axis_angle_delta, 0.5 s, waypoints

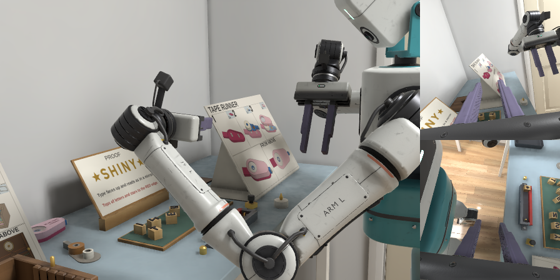R 260 -48 179, 4 50 -87, 100 -8 0, 40. L 481 128 259, 2 -100 -10, -100 -1 -9, 36. Base. Camera 65 996 391, 40 -90 -18, -91 -40 -3

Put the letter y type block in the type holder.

right position: 0.0 0.0 0.0; rotation: 0.89 0.35 0.30 0.1
left position: 2.1 -16.3 -10.0; rotation: 0.94 0.13 -0.31 33.6
base: 0.0 0.0 0.0
